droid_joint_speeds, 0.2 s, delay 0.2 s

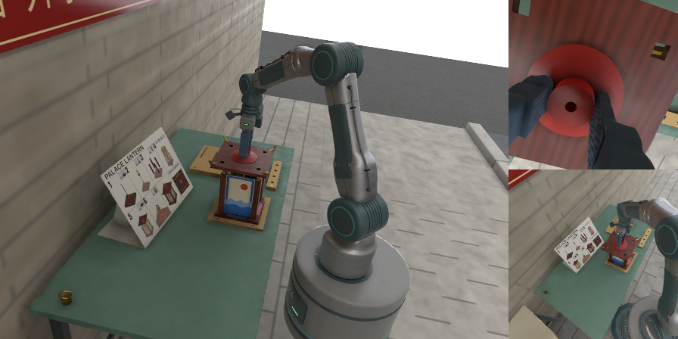R joints 68 22 101 0 57 136, 229 -489 306, 0 0 -100, -41 -91 0, 39. Torso joints 236. Base. Camera 579 738 985, -26 -82 -51, -96 24 11

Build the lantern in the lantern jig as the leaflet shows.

[0.10, 0.16, -0.21, 0.00, 0.05, -0.09, 0.67, 0.000, 0.000, 0.000, 0.00]
